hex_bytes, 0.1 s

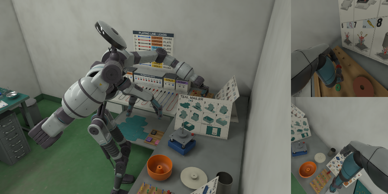R -28 553 789, 1 100 0, 99 -1 -11, 119, tips 21 -14 152, 30 130 154, 6 130 155. L 563 1088 1814, 0 100 0, -66 0 -75, 2, tips 24 -41 133, 27 -73 135, 9 -54 82. Base. Camera 1127, -2 51 86, 100 3 0

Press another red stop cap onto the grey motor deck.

8008008008008008000008008008008008008008008008007FE7FD6FF800800800FFF800800800800800800800800800800800800
